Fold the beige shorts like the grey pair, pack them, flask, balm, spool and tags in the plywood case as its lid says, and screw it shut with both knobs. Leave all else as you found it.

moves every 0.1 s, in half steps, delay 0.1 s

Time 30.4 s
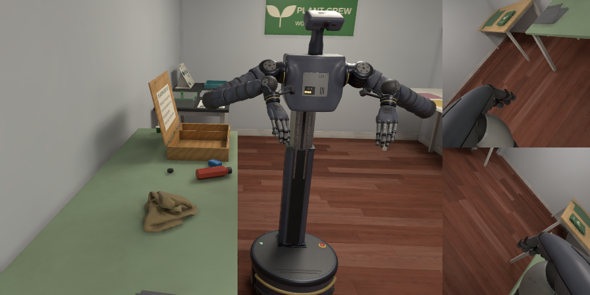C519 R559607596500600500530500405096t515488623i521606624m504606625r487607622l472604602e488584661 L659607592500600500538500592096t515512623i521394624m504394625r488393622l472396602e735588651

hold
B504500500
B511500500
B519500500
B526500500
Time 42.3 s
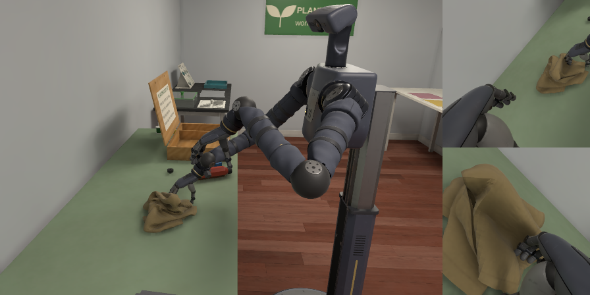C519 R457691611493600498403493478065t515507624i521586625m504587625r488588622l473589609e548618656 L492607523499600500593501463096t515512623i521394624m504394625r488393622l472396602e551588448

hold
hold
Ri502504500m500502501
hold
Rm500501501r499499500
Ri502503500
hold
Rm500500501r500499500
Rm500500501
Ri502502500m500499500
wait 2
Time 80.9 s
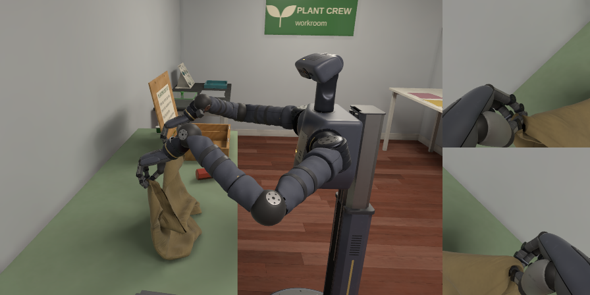C519 R446620604483598497403482484000t517549619i520563625m504560626r488556622l472587610e521601674 L442620510482598503596518478000t519448619i529441626m505447624r488449622l473446609e529612455

R527498500 L524500499 B513500500
R527500500 L527500500 B513500500
R529500499 L530498501501500497500 B514500500
R531500500 L531498500 B515500500
R531498500 L530500498 B516500500
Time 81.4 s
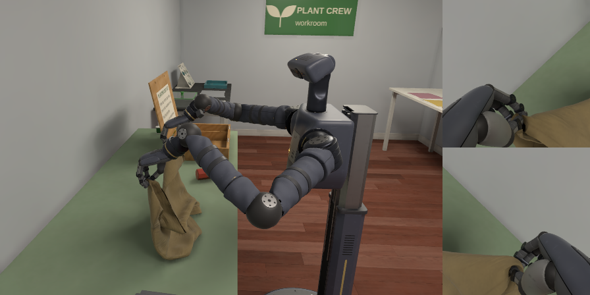C519 R446620604482598497403482484000t517549619i520563625m504560626r488556622l472587610e516602677 L442619510483598504596517478000t519448619i529441626m505447624r488449622l473446609e525612452

R531500500 L531500500500500500500 B517500500
R533500499 L533498499 B517500500
R533500499 L534500501 B517500500
R535498498 L535500498 B516500500
R535498498 L533498499 B516500500
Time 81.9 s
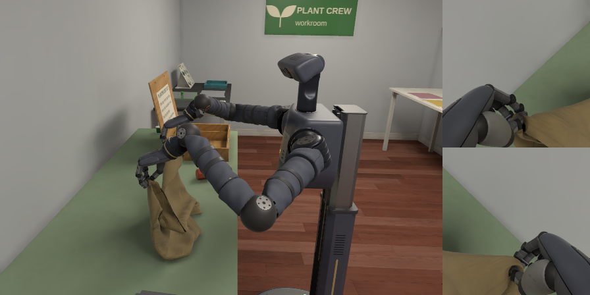C519 R446620604483598497403482484000t517549619i520563625m504560626r488556622l472587610e509602680 L442620510483598503596517478000t519448619i529441626m505447624r488449622l473446609e522612448

R533498499 L533498499 B516500500
R531498500 L531500500 B516500500
R530500501 L530500501 B516500500
R529500499 L530498501 B515500500
R527498500 L529498499 B514500500
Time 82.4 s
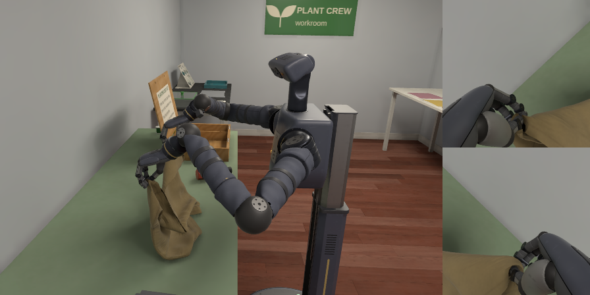C519 R446620604483598497403482484000t517549619i520563625m504560626r488556622l472587610e503602682 L442620510483598504596517478000t519448619i529441626m505447624r488449622l473446609e518611445

R525498501e506492508 L526498498 B512500500
R524498499 L524498499 B511500500
R522498500 L522500500 B510500500
R518498500 L518500500 B509500500
R515500499 L513500500 B508500500
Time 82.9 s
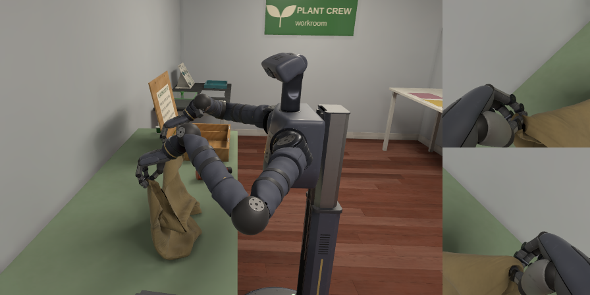C519 R446620604483598497403482484000t517549619i520563625m504560626r488556622l472587610e498601684 L442620510483598504596517478000t519448619i529441626m505447624r488449622l473446609e516610443

R513500500 L511498499 B506500500
R509500500 L511498499 B505500500
R507498501 L509498500
R504498500
hold
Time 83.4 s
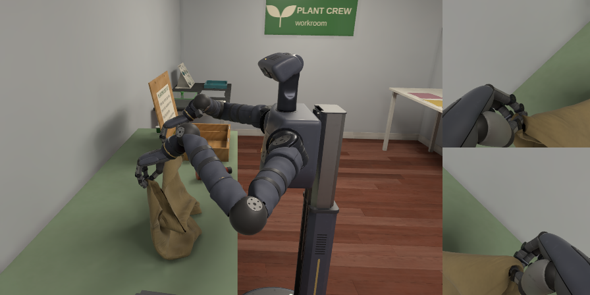C519 R446620604483598497403483484000t517549619i520563625m504560626r488556622l472587610e497601685 L441620510483598504596517478000t519448619i529441626m505447624r488449622l473446609e515610442

hold
hold
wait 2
R487510502 L487512502
R473524500 L474524502499500498500
R462534499501500497500 L462536501
